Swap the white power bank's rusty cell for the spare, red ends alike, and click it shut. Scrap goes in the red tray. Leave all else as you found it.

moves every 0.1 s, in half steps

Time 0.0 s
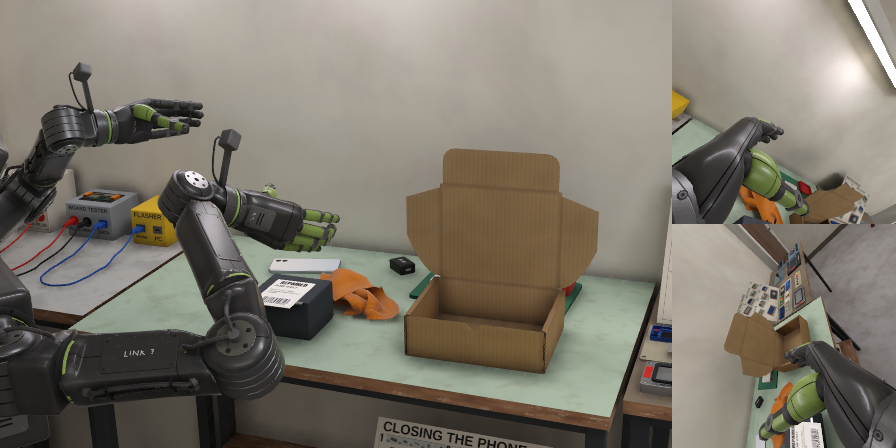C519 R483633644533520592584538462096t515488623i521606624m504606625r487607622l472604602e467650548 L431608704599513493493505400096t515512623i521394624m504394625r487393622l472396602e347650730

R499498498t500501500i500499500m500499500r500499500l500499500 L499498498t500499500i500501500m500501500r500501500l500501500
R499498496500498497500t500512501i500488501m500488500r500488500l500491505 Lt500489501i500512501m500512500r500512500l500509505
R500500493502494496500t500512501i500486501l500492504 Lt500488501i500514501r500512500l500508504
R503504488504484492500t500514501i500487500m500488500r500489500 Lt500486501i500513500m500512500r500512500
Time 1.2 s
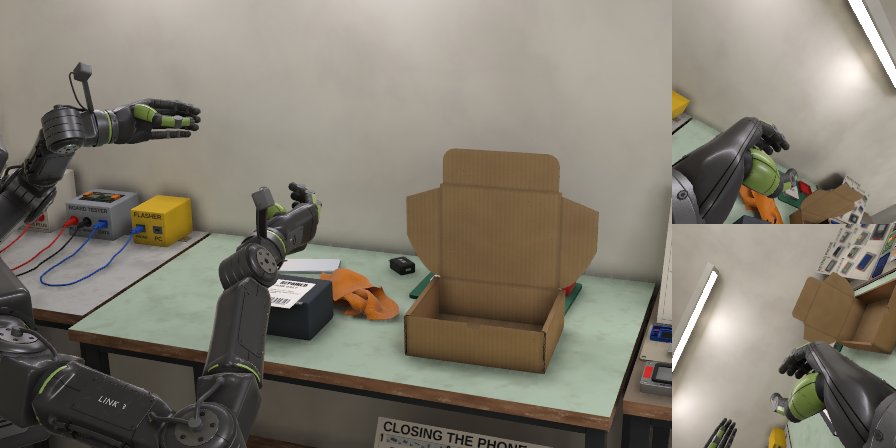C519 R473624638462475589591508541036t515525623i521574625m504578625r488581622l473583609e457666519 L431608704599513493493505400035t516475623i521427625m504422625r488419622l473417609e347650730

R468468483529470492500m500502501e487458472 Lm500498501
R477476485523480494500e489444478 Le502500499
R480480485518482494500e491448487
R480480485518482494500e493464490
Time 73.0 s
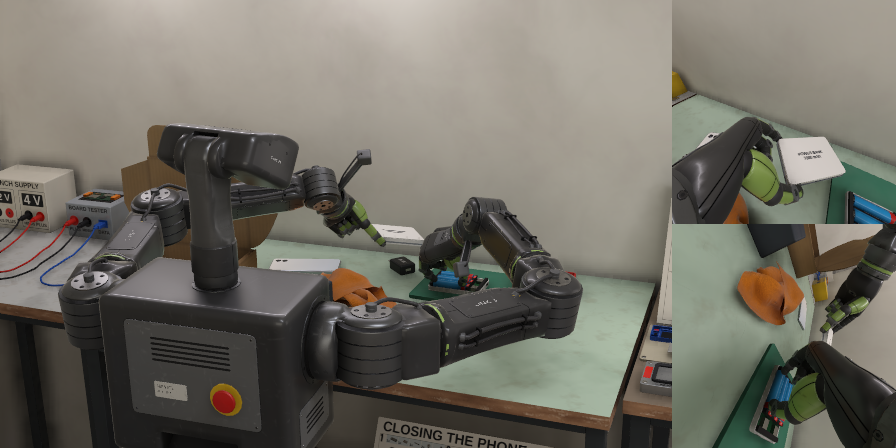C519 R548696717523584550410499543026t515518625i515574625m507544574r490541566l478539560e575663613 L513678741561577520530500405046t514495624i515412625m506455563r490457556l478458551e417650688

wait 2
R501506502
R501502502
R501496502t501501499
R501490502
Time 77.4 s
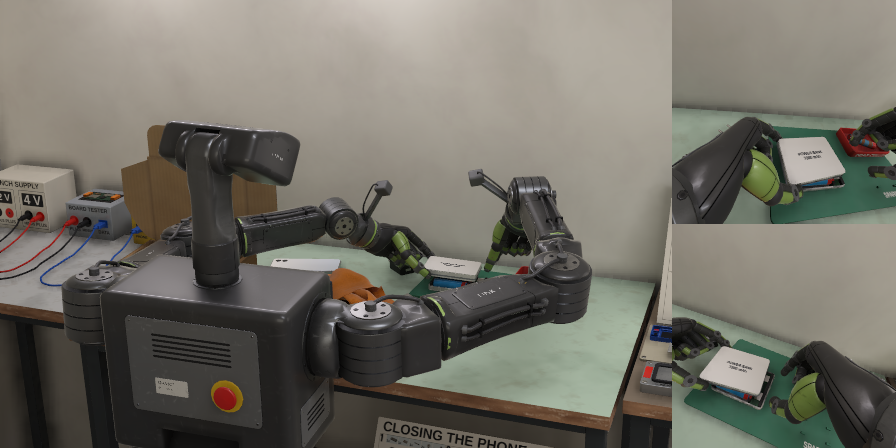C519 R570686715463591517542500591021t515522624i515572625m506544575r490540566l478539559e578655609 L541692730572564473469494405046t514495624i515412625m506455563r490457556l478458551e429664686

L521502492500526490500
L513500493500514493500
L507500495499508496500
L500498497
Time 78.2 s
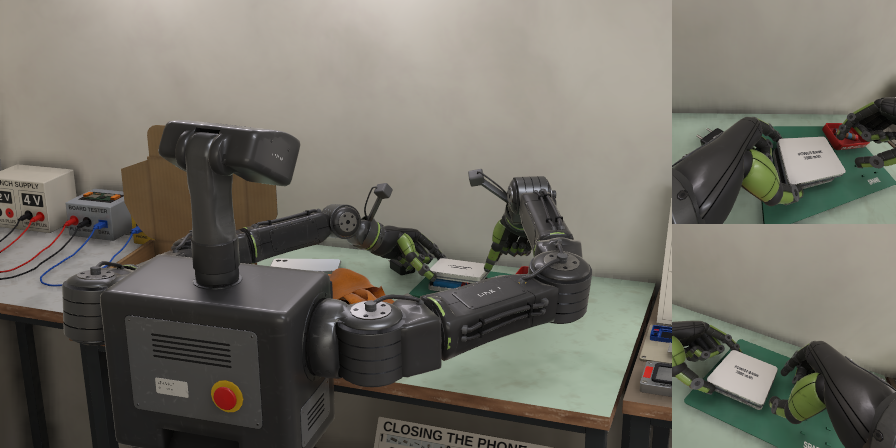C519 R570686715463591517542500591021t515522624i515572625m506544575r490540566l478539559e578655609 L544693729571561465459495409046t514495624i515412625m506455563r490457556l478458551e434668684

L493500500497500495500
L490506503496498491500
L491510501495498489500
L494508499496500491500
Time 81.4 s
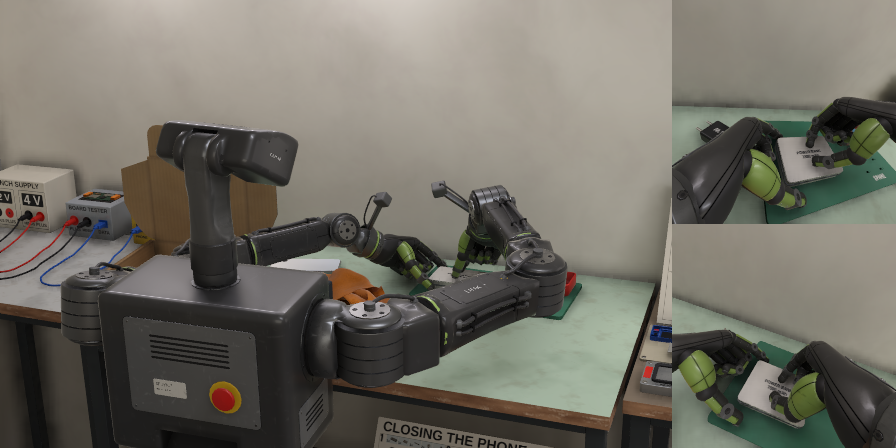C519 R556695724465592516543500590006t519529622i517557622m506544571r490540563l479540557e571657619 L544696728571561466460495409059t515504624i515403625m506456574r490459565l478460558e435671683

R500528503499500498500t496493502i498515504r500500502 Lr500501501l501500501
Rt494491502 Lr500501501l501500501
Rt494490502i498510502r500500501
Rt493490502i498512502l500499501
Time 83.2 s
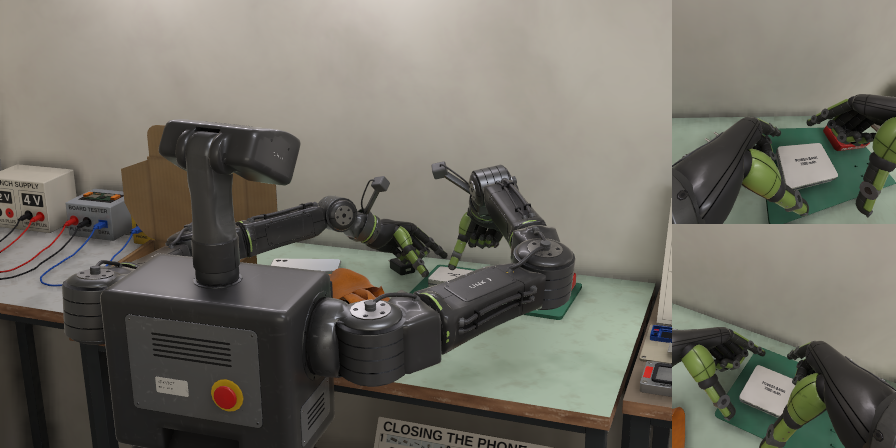C519 R556683720466593516543500590082t512478619i515607623m506544574r490540566l478539559e574652615 L541687729569565467460496409071t515512623i515394623m506457574r490460566l479460559e431664685

R500454446 L458428476516504526500
R499464454 L461442476517504527500
R498474467t501502501 L472458481515504524500
R498484480 L482476488512504516500
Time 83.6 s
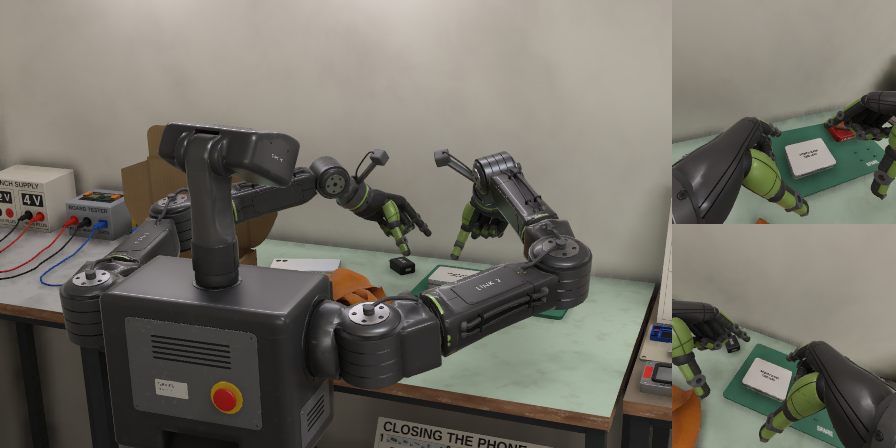C519 R556675710466593516543500590071t515488623i515604624m506544574r490540566l478539559e578649607 L533676725555580474458499409071t515512623i515394624m506457574r490460566l479460559e425651687

hold
L496496498
hold
L497496500500500500500
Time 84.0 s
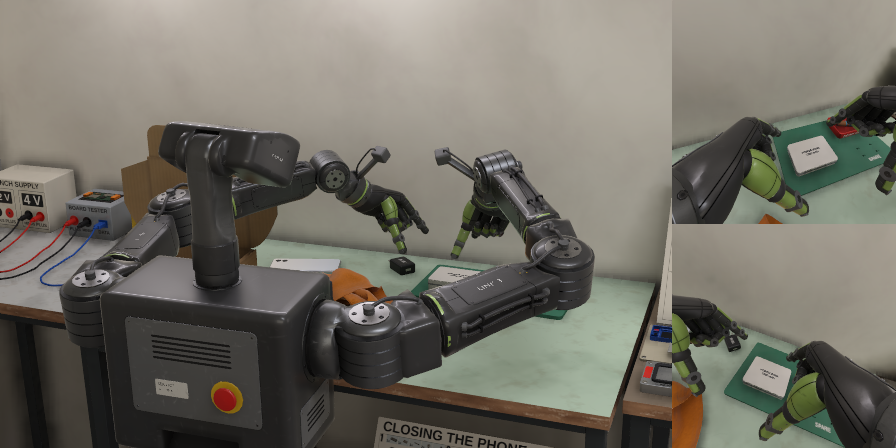C519 R556675709466593516543501590071t515488623i515604624m506544574r490540566l478539559e578648606 L532675724552582476457500410071t515512623i515394624m506457574r490460566l479460559e425650687

hold
L498498497
hold
hold
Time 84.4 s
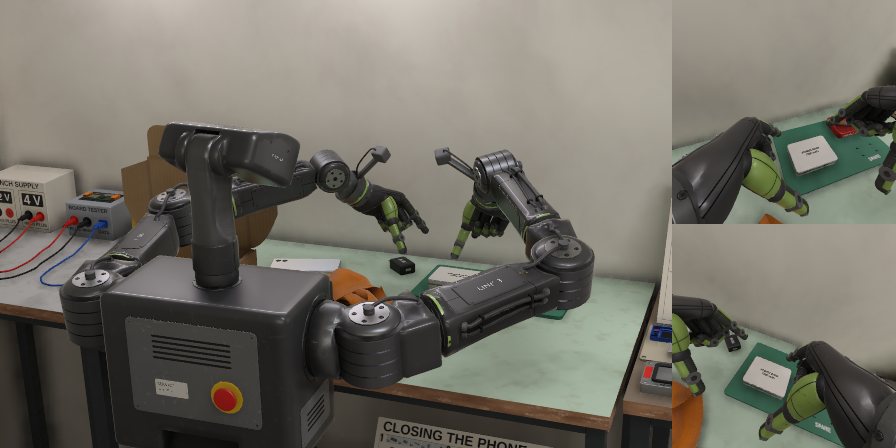C519 R556675709466593516543501590071t515488623i515604624m506544574r490540566l478539559e578648606 L532675724552582476457500410071t515512623i515394624m506457574r490460566l479460559e425650687

hold
hold
L498496497
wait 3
Lm500500501
Li502500500m500499511r500501505l500501501
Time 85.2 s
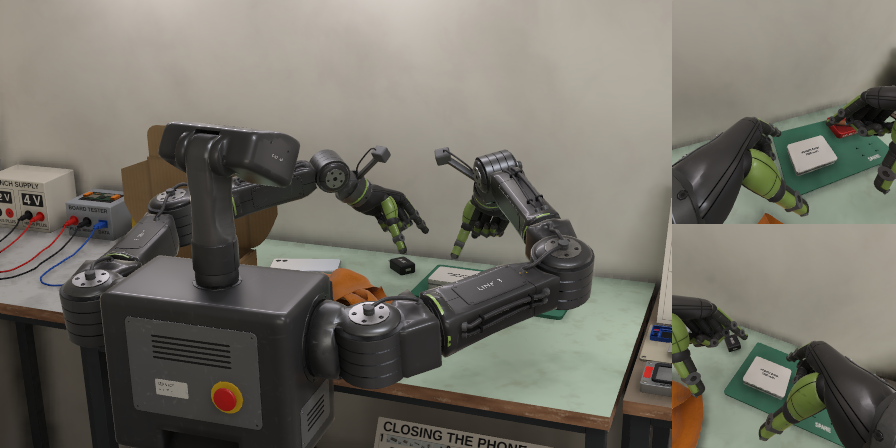C519 R556675709466593516543501590071t515488623i515604624m506544574r490540566l478539559e578648606 L532674724552582476457500410071t515512623i515394624m506457575r490460566l479461559e425650687

Li504500500m498487533r499499525l502504513
Li505499500m498456546r497474550l499491538
Li504499500m498443536r497443549l495458546
Lm500453515r499443527l492433526
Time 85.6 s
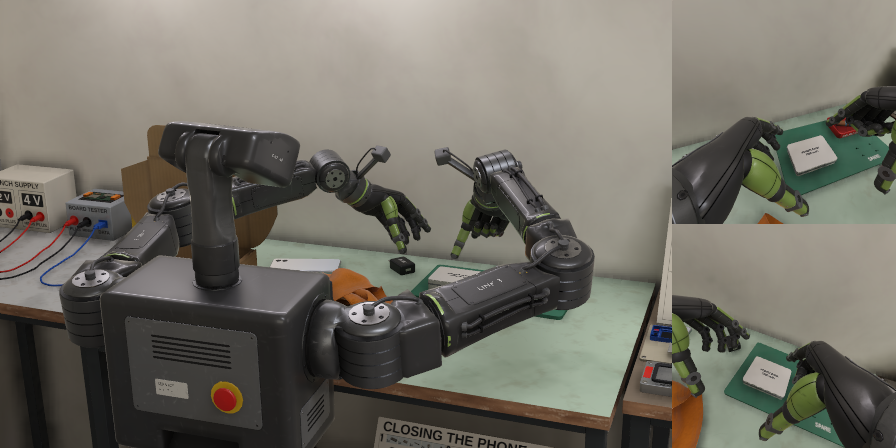C519 R556675709466593516543501590071t515488623i515604624m506544574r490540566l478539559e578648606 L532674724552582476457500410096t515512623i521394624m504408625r487422623l476437607e425650687

Lm500476502r500461505l493451506
Lr500481498l498476494
Lm500497500l500492496
Rm500500501
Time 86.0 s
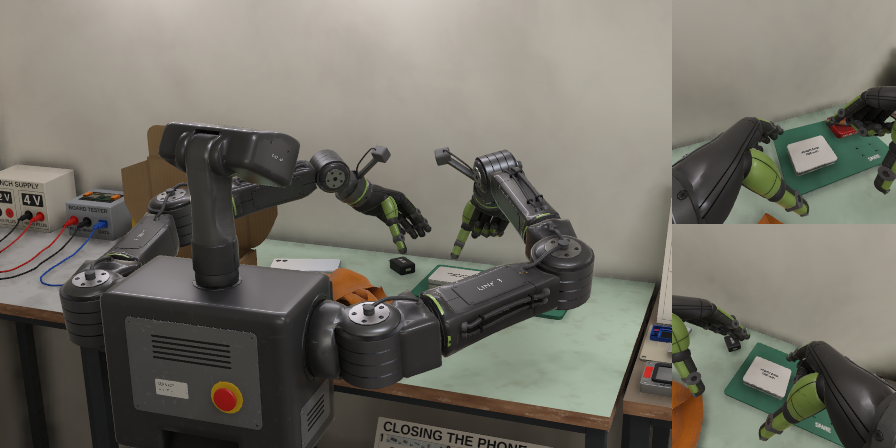C519 R556675709466593516543501590071t515488623i515604624m506544574r490540566l478539559e578648606 L532674724552582476457500410096t515512623i521394624m504394626r487394622l472397603e425650687

Ri502502500m499501512r500499505l501500501
Ri504502500m498513534r499502525l501498514
Ri505501500m498543547r497528550l499510538
Ri504500500m499557536r497560548l493542546
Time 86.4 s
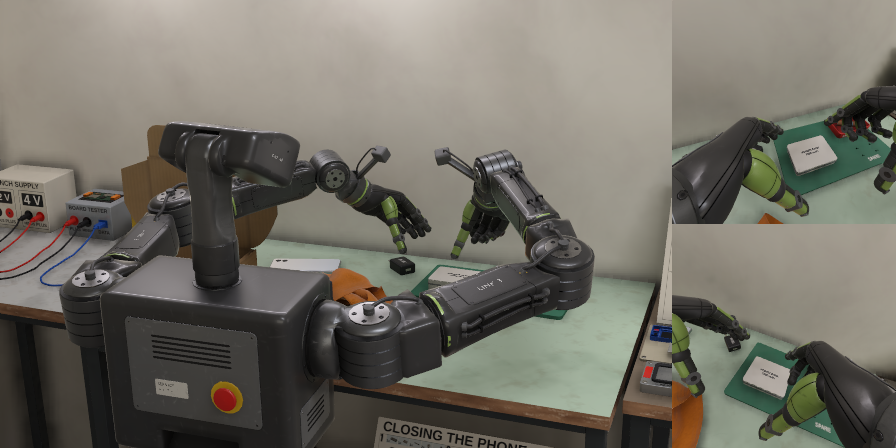C519 R556675709466593516543501590084t515488623i520605625m504570620r488553608l479541589e578648606 L532674724552582476457500410096t515512623i521394624m504394626r487393622l472396603e425650687

Rm500542514r499558527l492562527
Rm500524501r500534505l495550505
Rm500510499r500516498l499526493
Rl500510495
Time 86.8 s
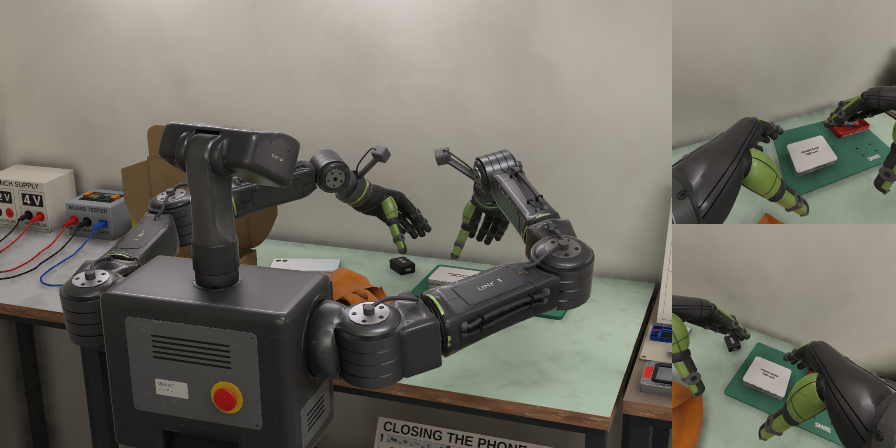C519 R556675709466593516543501590096t515488623i521601626m504605625r487602623l472599605e578648606 L532674724552582476457500410096t515512623i521394624m504394626r487393622l472396603e425650687

R491496494500498497500t500511501i500491500m500488500r500492499l501489504 L487496489501502502500t500489502i500517502m500512500r500512500l500508504
R478492484502494496500m500488500r500489499l500489505 L470490475504504502500
R462488471503490493500t500514500i500490499m500488500r500490499l500488504 L446480455510508503500t500486500i500513500m500511499r500511499l500508504
R444484459505484489500t500512500i500492499m500488500r500489500l500496500 L426474438516514506500t500490500i500510500m500511500r500511500l500506503e413474508
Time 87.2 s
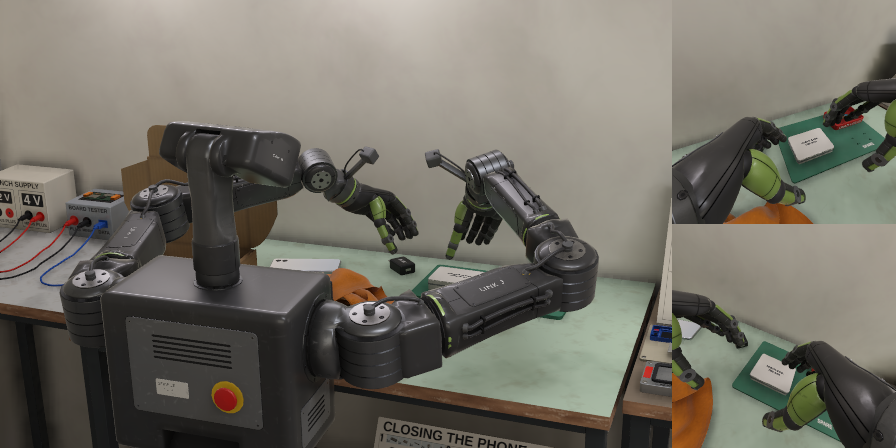C519 R551673705469594515538498593074t515502624i521590625m504592625r487593621l473586610e579648605 L524672717549584478453504412073t515498625i521411625m504407625r487407621l472405607e417648688

R431482451507474483500t500513500i500489500m500488500r500487500l500498499 L415472426524522510500t500491499i500509500m500512500r500512500l501507503e406470503
R422482450509466479500t500507500i500495500m500495500r500494500l499502499 L411470421529528513500t500496500i500505500m500511500r500510500l501510502e409472496
R417484456510462476500t500505500i500495500m500496500r500495500l499503498 L408470423533530516500t500496500i500503500m500505500r500505500l500507501e411472490
R413486464509460474500t500504500i500498500m500499500l499501498 L406472430533532516500t500496500m500502500r500502500l500502500e412474484
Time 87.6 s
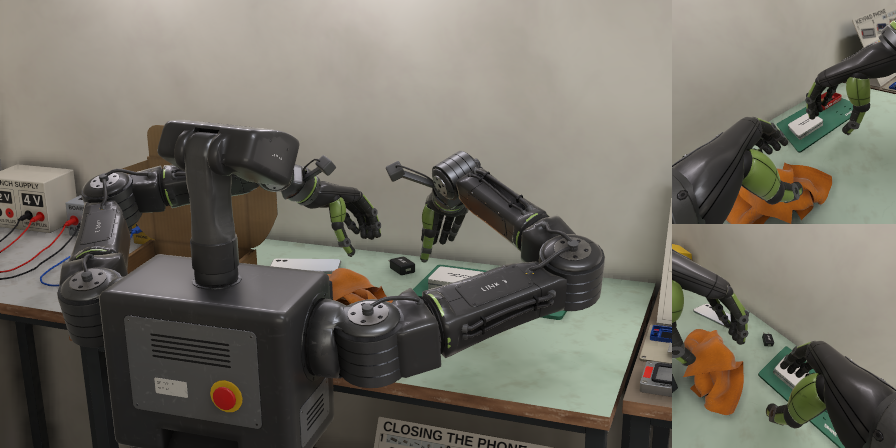C519 R534670695481597516512487598055t515512624i521582625m504583625r487583622l473582611e581646601 L505667702538592490436518425057t515491625i521419626m504418625r487418622l473418611e397641688

R410486474510460473500t500502500i500498500m500497500l499504498 L400474439534534517500m500501500r500501500l499497498
R406488481511460475500t500506500i500496500l499500498 L392478452536534516500t500499500i500501500l499499498
R404488490511460475500t500499500i500499500 L387482473536534516500t500491499i500505499m500503499
R404490497510458473500 L382488493536534516500t500495500i500503500m500502500
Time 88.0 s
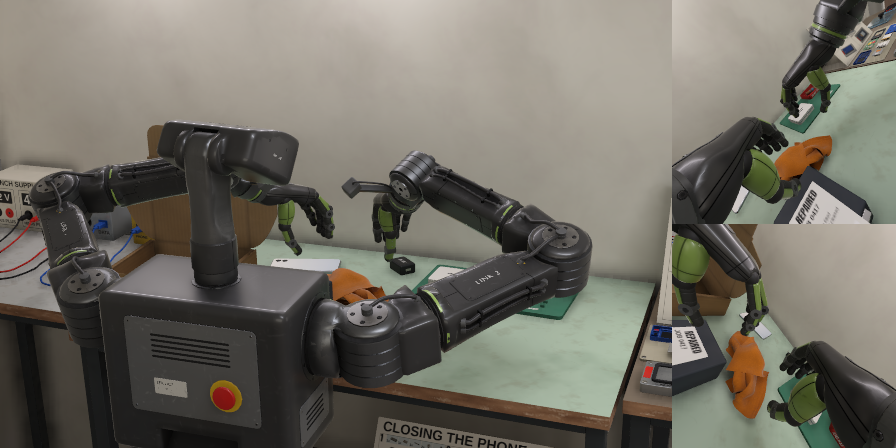C519 R515668692495598520479480596050t515515624i521579625m504581625r487581622l472583609e577643607 L481663694526596508418527449048t515485624i521422625m504421625r487419622l473418610e376640682

R407494508510458473500e464478553 L382492511536532516500t500500501i500498500m500499500
R407496515511460475500i500501500e458480557 L385496525536532516500t500504500
R408496519511460475500e453480558 L389500538536532516500m500499500
R410496522511460475500 L393502542536532516500
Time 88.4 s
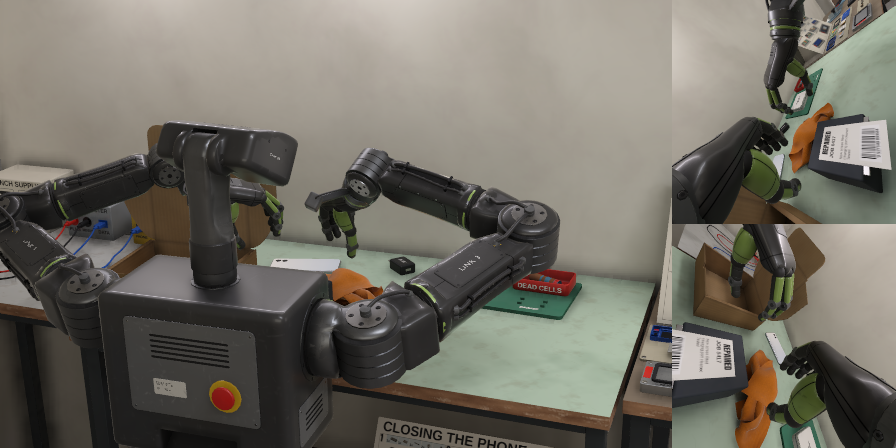C519 R495667697507596528447480582052t515513624i521580625m504581625r487581622l472583609e568639619 L456663702520594529406527477053t515487624i521419625m504419625r487419622l472417609e355645671

R413498526511460475500 L392504545537532518500
R413500526511460475500 L393504547537534518500
R414502527511460475500 L393504547537534518500
R418504529511460475500e433488548 L393504547537532518500
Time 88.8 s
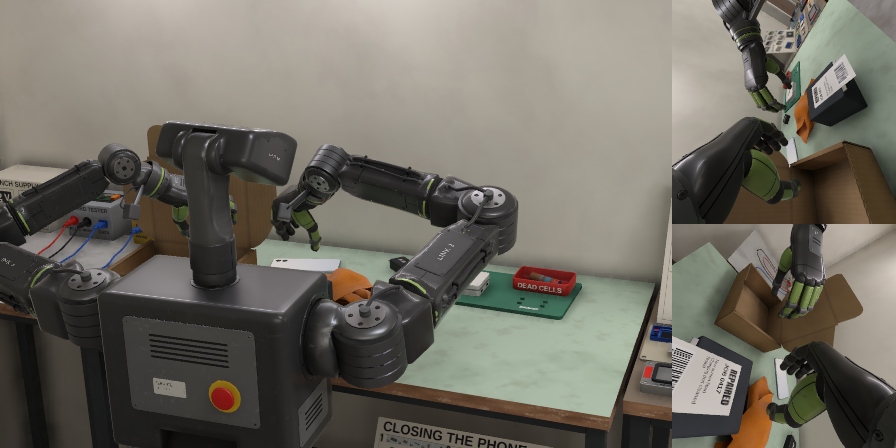C519 R477668704516591539422488561052t515513624i521580625m504581625r487581622l472583609e555636631 L433664713519585549402518507053t515487624i521419625m504419625r487419622l472417609e342652659

R420506533511462477500 L394506548536530516500
R421508534511464477500 L397508552535530514500
R422512539509470481500 L400514557529526513500
R425512544507476485500 L402516563523518511500
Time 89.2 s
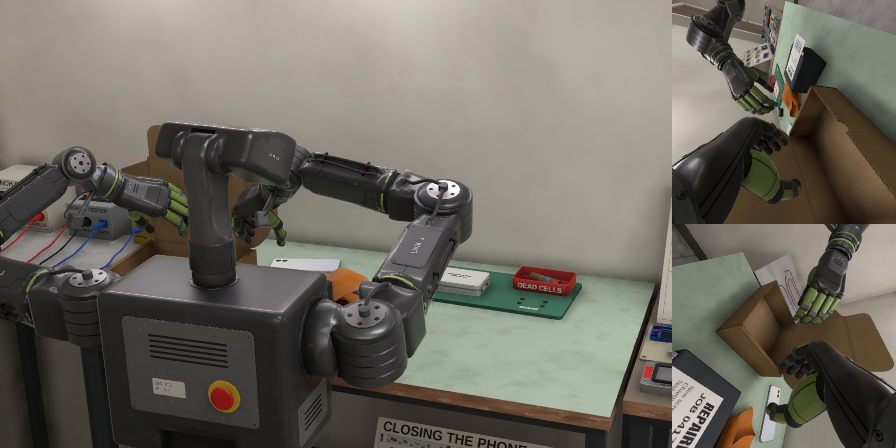C519 R459670713519585548408498539052t515513624i521580625m504581625r487581622l472583609e539636641 L411666725523574563404505529053t515487624i521419625m504419625r487419622l472417609e336656650

R433514543506484491500 L409518565516512508500
R445512540505492497500 L419522565509506506500
R459510532502496499500e444506515 L439520556504504502500e509496516
R474506521 L462512540
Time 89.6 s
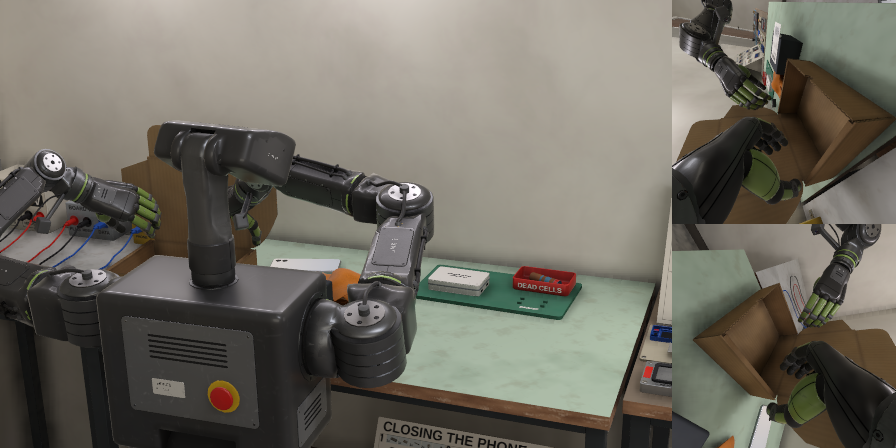C519 R448673721519584551406501534052t515513624i521580625m504581625r487581622l472583609e525638647 L395671739525571566406501534053t515487624i521419625m504420625r487419622l472417609e337656652

R485502510 L479502522
R494500502 L490502510501498502500
R497498500 L497500502
hold
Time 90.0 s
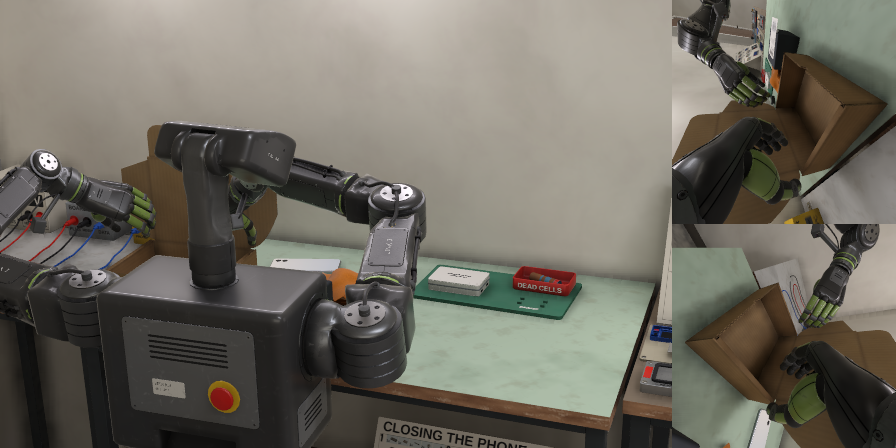C519 R446674723519584551406501534052t515513624i521580625m504581625r487581622l472583609e522639648 L393671742524571566406500534053t515487624i521419625m504420625r487419622l472417609e338656653

L500498497
hold
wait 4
R505498497 L505496497
hold
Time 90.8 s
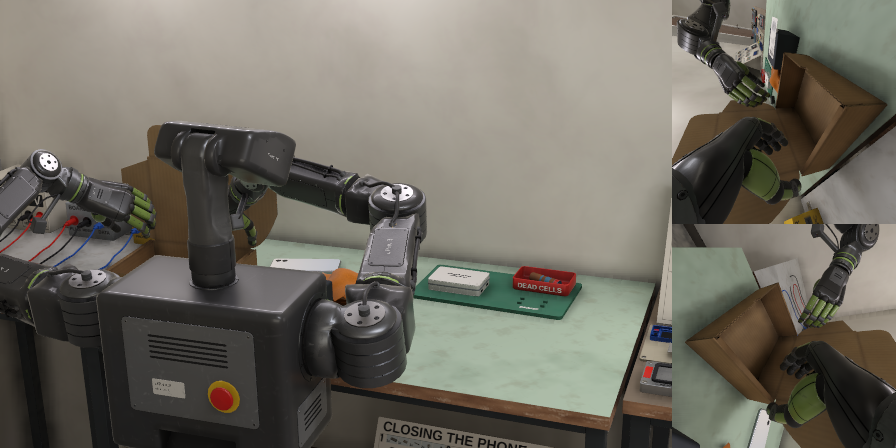C519 R447674723519584551406501534052t515513624i521580625m504581625r487581622l472583609e522639648 L393672741524571566406500533053t515487624i521419625m504420625r487419622l472417609e338656653

hold
hold
R500510497t500505500i500495500m500495500r500495500l500494500 L502510499t500494500i500505500m500505500r500505500l500505500
R503526498 L502524499
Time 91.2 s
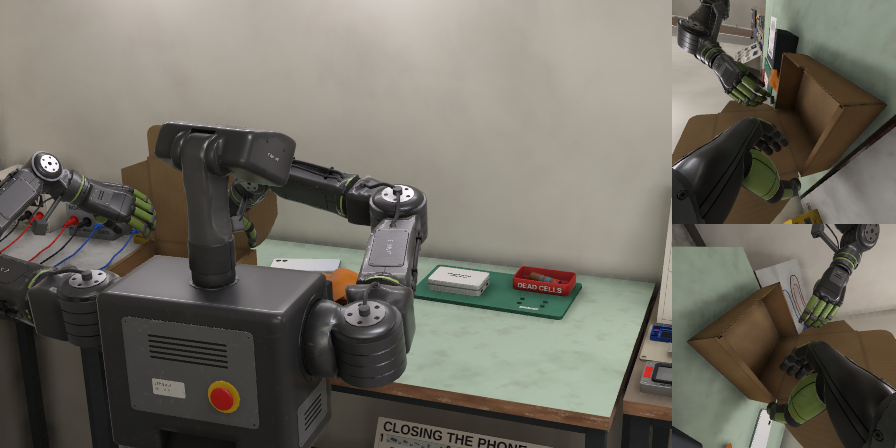C519 R447675723519584551406501534047t515515624i521578625m504578625r487579622l472580609e522639648 L393673742524571566406500533048t515485624i521422625m504422625r487421622l472420609e338656653

R504544499t500505500i500495500m500495500r500495500l500494500 L500542497i500505500m500505500r500505500l500505500
R503554498501500502500t500504500i500495500m500495500r500495500l500495500 L502552496t500496500i500505500m500505500r500505500l500505500
R500554497t500504500i500495500m500495500r500495500 L502554496t500497500i500505500m500505500r500505500
R502548499t500504500i500495500m500495500r500495500l500494500 L502546496t500497500i500505500m500505500r500505500l500505500
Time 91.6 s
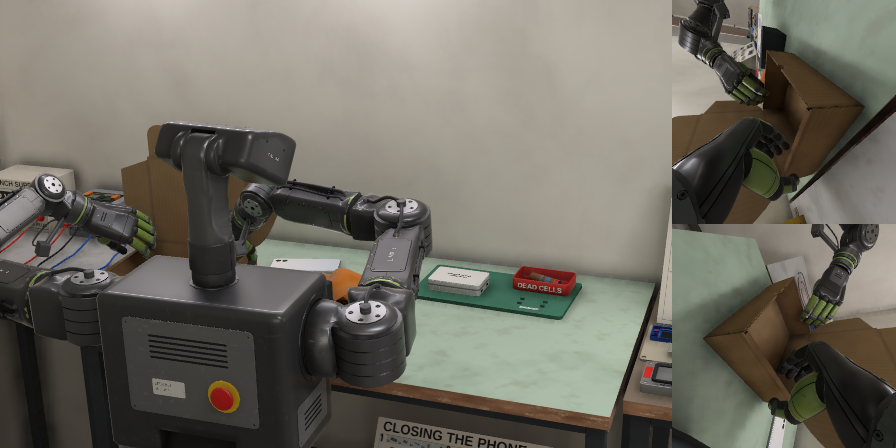C519 R447687723518584551406500534036t515520624i521571625m504571625r487572622l472573609e524645649 L393685742524571566406500533036t515480624i521428625m504429625r487428622l472426609e337658651

R502536499t500504500i500495500m500495500r500495500l500494500 L500536497501500502500t500497500i500505500m500505500r500505500l500505500
R503526498t500504500i500495500m500495500r500495500l501495500e497506502 L500524497t500496500i500505500m500505500r500505500l500505500
R502516496t500504500i500495500m500495500r500495500l501495500e498504501 L500516497t500496500i500505500m500505500r500505500l500505500
R500512497t499504500i500495500m500495500r500495500l500495500e498508501 L500512497t500496500i500505500m500505500r500505500l500505500
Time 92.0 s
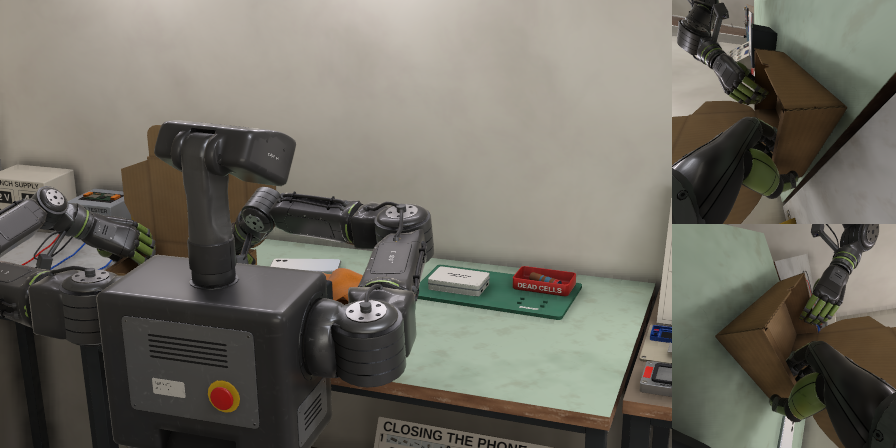C519 R447693723518584551406500533025t516525624i521565625m504565625r487566622l473566609e524648649 L393690742523571567406500533026t515476624i521434626m504435625r487434622l472432609e336659650

R502508499t499504500i500495500m500495500r500495500l500496500e494502502 L500506497t500496500i500505500m500505500r500505500l501505500
Rt500505500i500495500m500495500r500495500l500496500e496500501 Lt500496500i500506500m500505500r500505500l501505500
R500496497t500505500i500494500m500495500r500495500l500496500 Lt500496500i500506500m500505500r500505500l500505500
Rt500505500i500494500m500495500r500495500l500496500 L503496498t500496500i500506500m500505500r500505500l500505500
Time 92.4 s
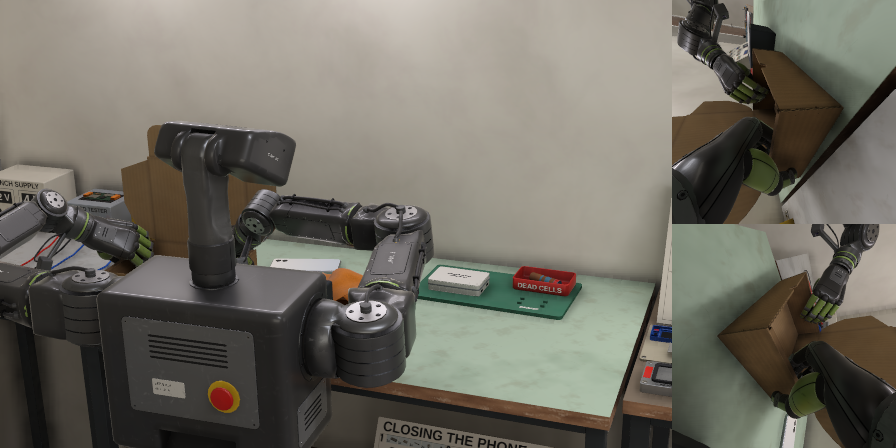C519 R447694723518584551406500534013t515531624i521559626m504559626r487560622l472561609e524648649 L393691742523571567406500533015t515471624i521441626m504441625r487440622l472439609e336659650

Rt500505500i500494500m500495500r500495500l500496500 Lt500496500i500506500m500505500r500505500l500505500
Rt500505500i500499500m500494500r500495500l500495500 Lt500495500i500506500m500505500r500505500l500505500
Rt500505500m500499499r500494500l500495500 Lt500495500i500501499m500500499r500506500l500505500
Rt500503499i500495499m500498499r500499499l500494500 Lt500495500m500499500r500505500l500504500
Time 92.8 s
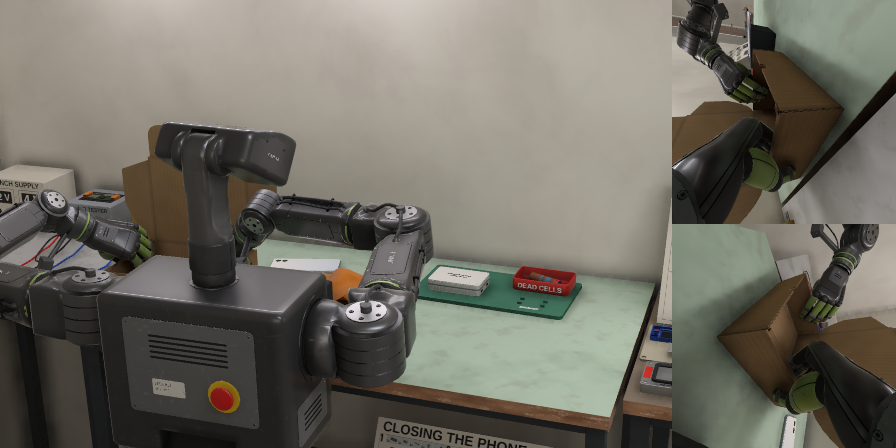C519 R447693723518584551406500533008t515534625i521557626m504557626r487555623l472555609e524648649 L394691741524571567406500534008t515467625i521444626m504444625r487445623l472445609e336659650

Rt501508497i500492498m500497498r500497499 L497498500t500496499i500506498m500502499r500502499l500506500
Rt501513495i500490496m500495497r501496498 Lt500492497i500510498m500505499r501504498
R503496498t501514495i499491496r501497499l501499500 L499494498t501487495i499512497m500506498r501506498
R503492498500502500500i499491496m500495498r501497499 L499490498r501505498
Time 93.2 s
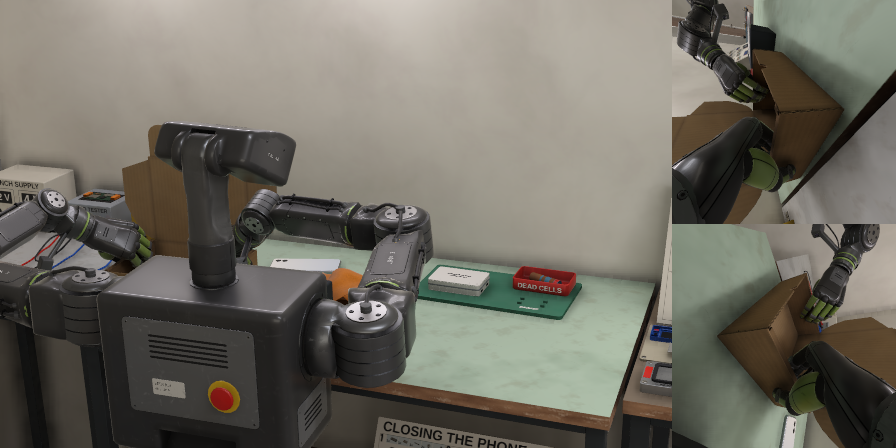C519 R447693723518584551406500533005t515535624i521555626m504556625r488555622l472553610e524648649 L394691741524571566406500534005t515466624i521446626m504445625r487446623l472450609e336659651

R503484498l501498499 L499484498
R503480498 L499480498r501505498
R505478497i499491497 L499478498r501504498
R505480497 L499480498
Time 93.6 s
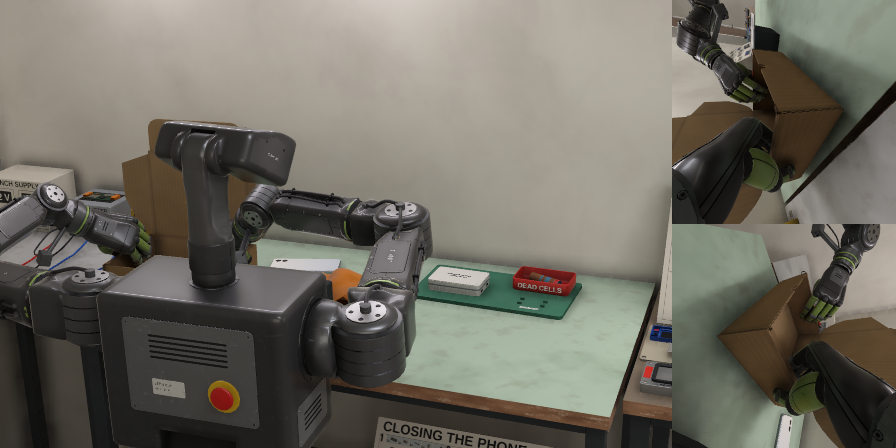C519 R447690723518584551406500534005t515535624i521555625m504555625r488555622l472552609e524647649 L394688741524571567406500534005t515466624i521446626m503445625r488446622l472450609e336658651

R503484498 L497484500
R504490499 L497490500
hold
L500494500
hold
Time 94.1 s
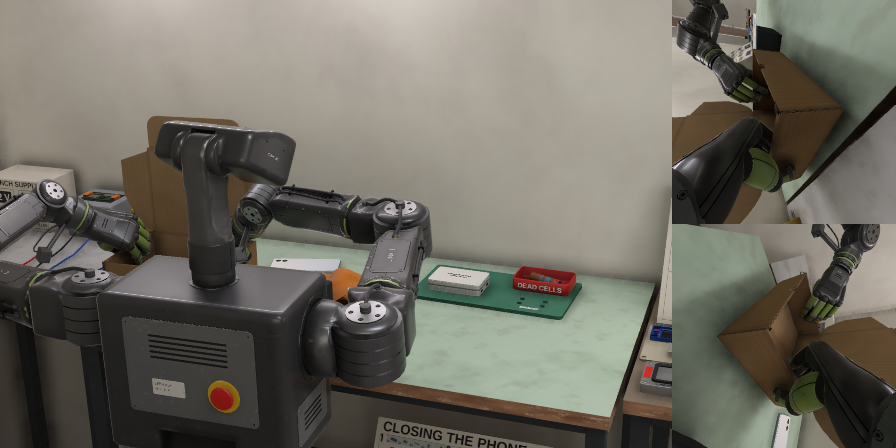C519 R447689723518584551406500533005t515535624i520555626m504555625r488555622l472552609e524646649 L394686741524571566406500534005t515466624i521446626m503445625r488446622l472450609e336658651

R503496498
hold
hold
R507472495 L502470496
R513442493 L507442495
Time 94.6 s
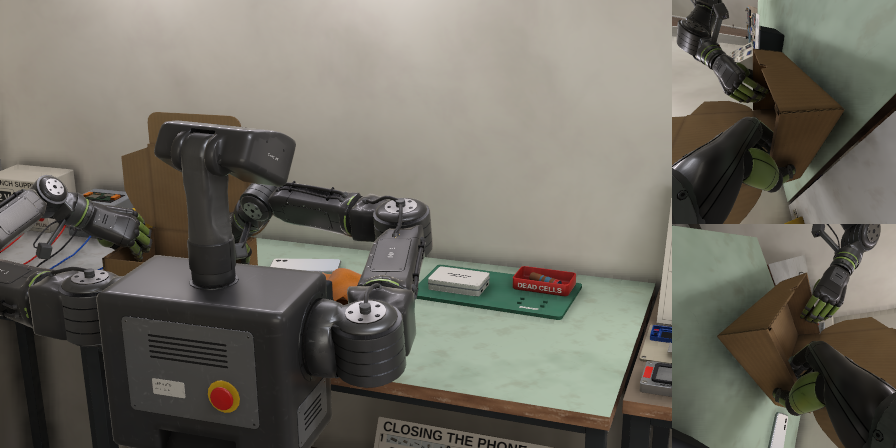C519 R447685723518584551406500534005t515535624i520555626m504555625r488555622l472552609e524645649 L394683741524571567406500534005t515466624i521446626m503445625r488446622l472450609e337658651

R522416489 L516416491
R531408485 L526406489
R551416476e539458479 L548414478
R572434466r500496498l502499500e562464470 L568434468
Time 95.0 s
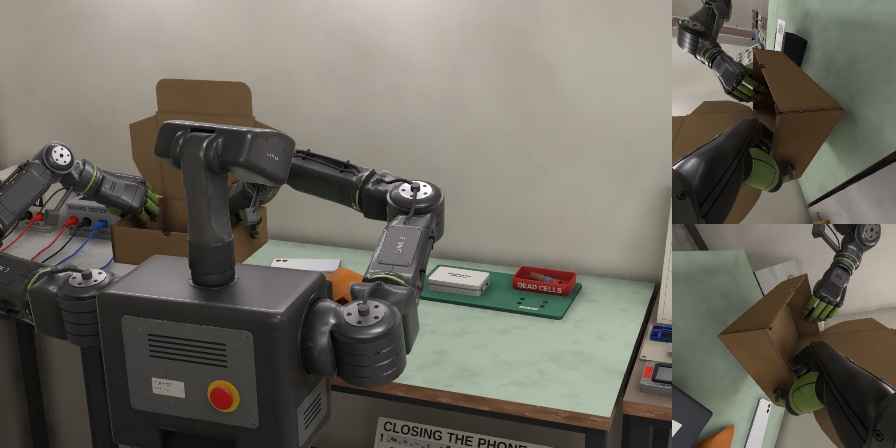C519 R453670720518584551406500534005t515535624i520555626m504555625r488555622l472552609e529637645 L400667739524571566406500534005t515466624i521446626m503445625r488445622l472450609e338655654

R589460459e580480465 L585458461
R596482456e587496460 L593480458
R601494455 L596492456
R599496453 L595498454500500497500e514488517
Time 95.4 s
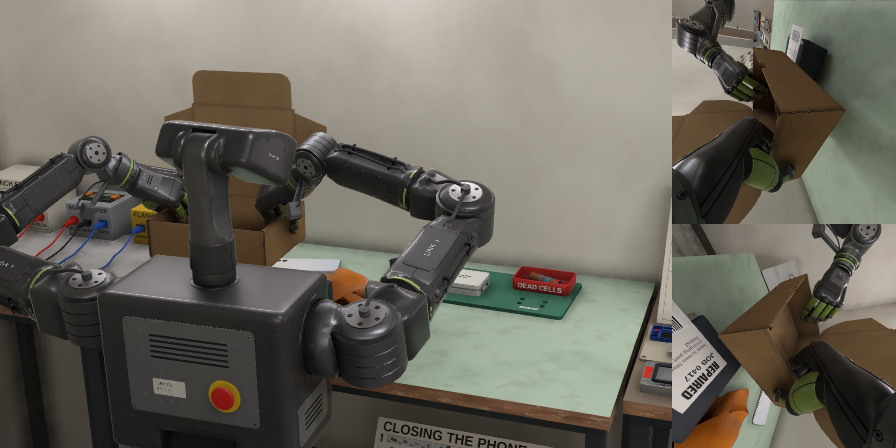C519 R475665710518584552406500534005t515535624i520555626m504555625r487555622l472553609e547636637 L422662729523571567406499534005t515466624i521446626m503445625r488445622l472450609e341654657

R599496453 L596496456500502497500
R599498453 L595496454
R601500455e574514435 L595498454
R599498453500502500500i500491497m500496499l500499499 L596496456
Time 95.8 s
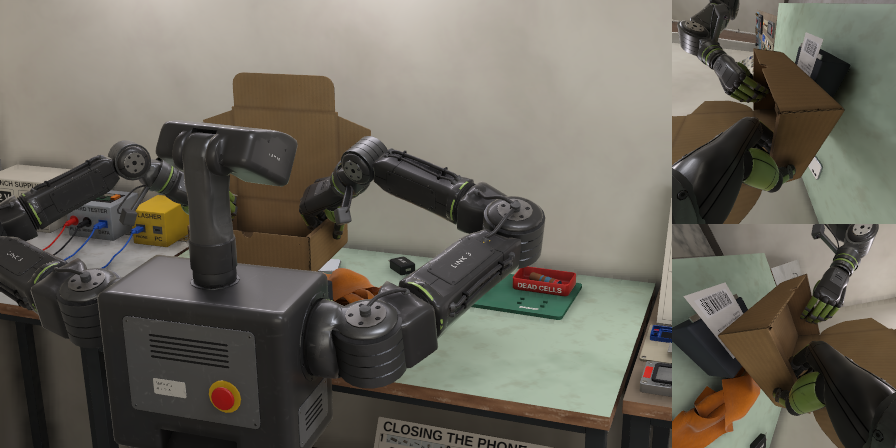C519 R495665701518584552406500534005t515535624i520555626m504555625r487555622l472553609e564639624 L442662720524571566406500534005t515466624i521446626m503445625r488445622l472450609e346651663

R599496453 L596496456
R599498453 L596498456e549474541
R599498453 L596498456t502487496r500504498
R599498453 L597496453
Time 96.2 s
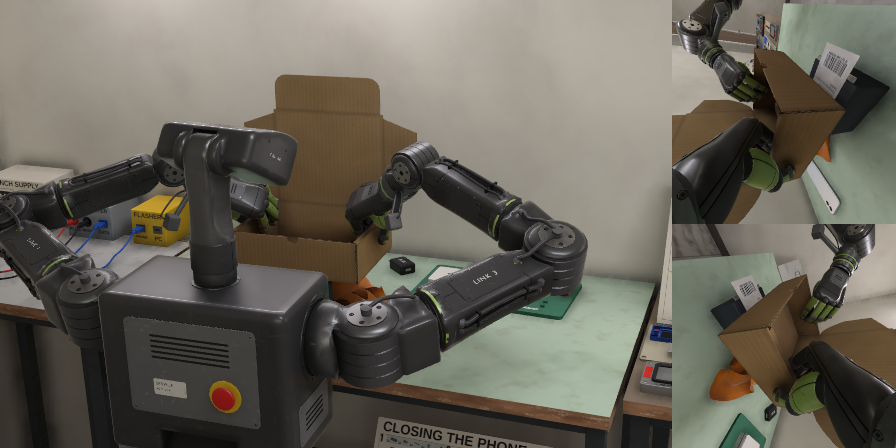C519 R515665691518584552406500534005t515535624i521555626m504555626r487555622l472553609e576644609 L462662711524571566406500534005t515466624i521446626m503445625r487445622l472450609e357646672

R599498453e541520419 L597496453
R599500453e533516420 L595498454
R598498455e527516421 L595498454500502500500
R598498455 L593498455
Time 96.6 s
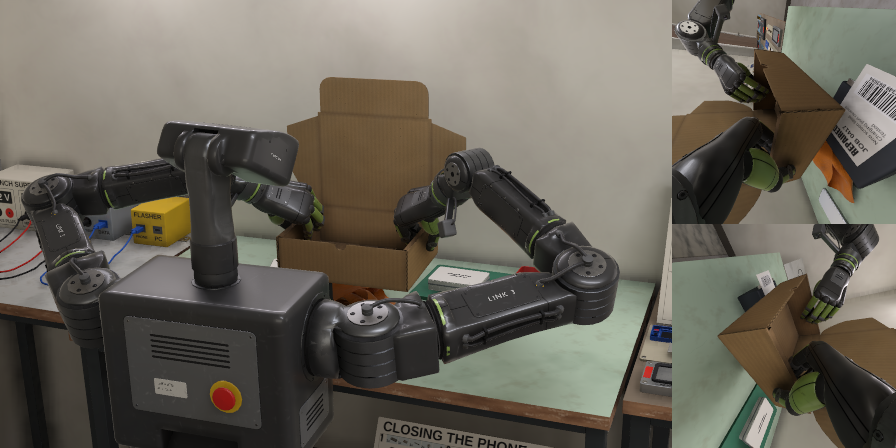C519 R536665682518584552406499534005t515535624i521555626m504555626r487555622l472552609e584648592 L483662701524571566406499535005t515466624i521446626m503445625r487446622l472450609e373640681

R598496455500502500500 L593498455
R598498455 L593498455e596474520
R598498455 L595498457e598474513
R595498454 L595498457e599478508
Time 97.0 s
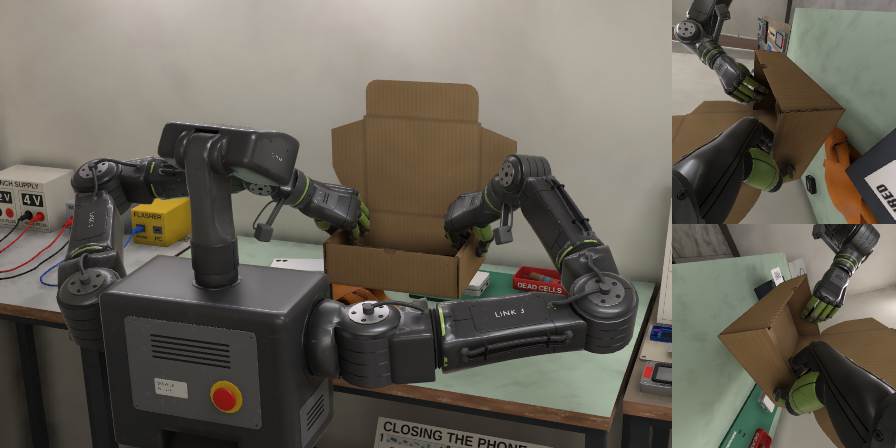C519 R557665672518584552406499534005t515535624i521555626m504555626r487555622l472553609e586652577 L504663692524571566406499535005t515466624i521446626m503445625r487446622l472450609e394635685

R595498454 L592498456
R595498457 L592498456
R593508458499502498500 L590508458
R589522459 L584522459
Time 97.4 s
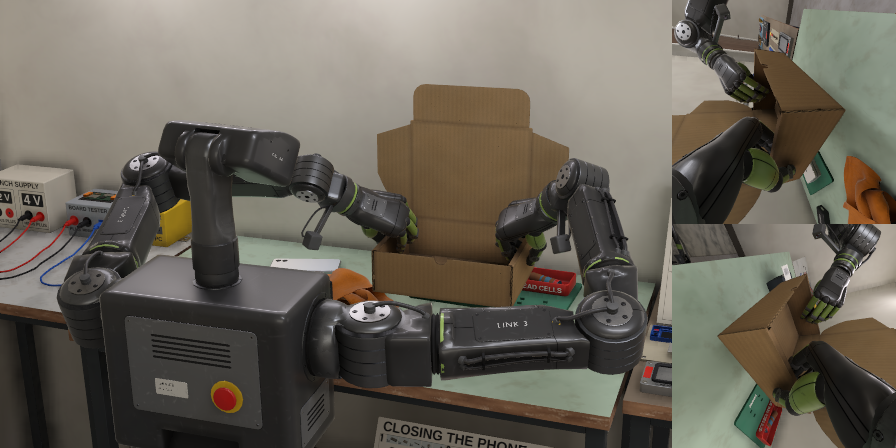C519 R575666664518584552406499535005t515535624i521555626m504555626r487555622l472553609e587654567 L522663684524571566406499535005t515466624i521446626m503445625r487446622l472450609e416632685

R570548467 L567550467e575518491
R550572477500502500500 L547574476e558532495
R528588487 L524590485e535548504
R513588493 L509588491e520552508
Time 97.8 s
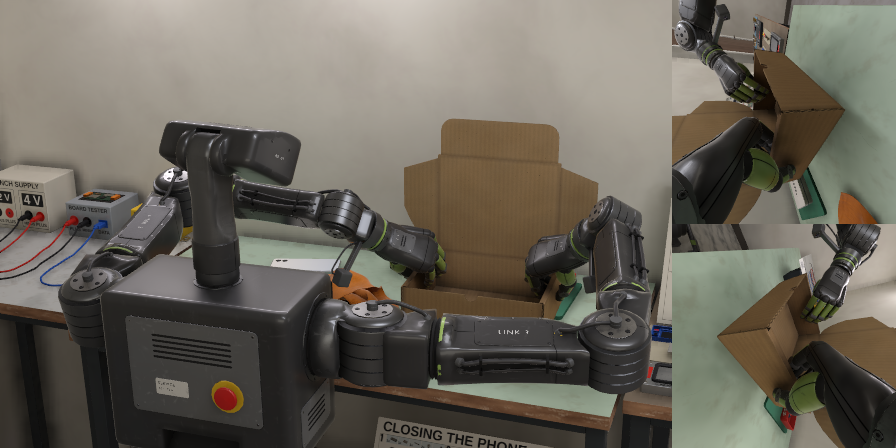C519 R587683659519584551406499535005t515535624i521555626m504555626r487555622l472553609e586657559 L534680679524571566406499535005t515466624i521446626m503445625r487446622l472450609e429639684

R505568497 L502570496
R502546496 L499548498
R500530497500502500500 L498532497502502499500
R500520497t500513496m501495497 L498522497
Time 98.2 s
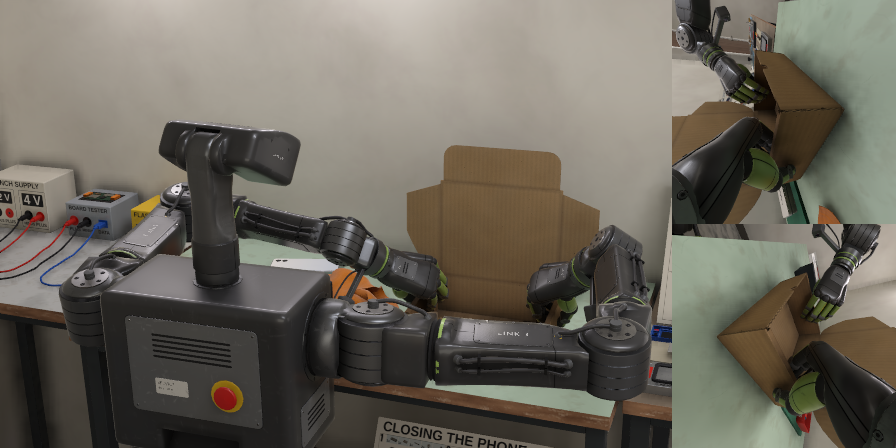C519 R587693658519584551406500535005t515535624i521555626m504555626r487555622l472553609e585659557 L534690678525571566407500536005t515466624i521446626m503445625r487446622l472450609e430646685

R500510500 L497512500500500500500
hold
hold
R497498500500500500500 L499498498
hold
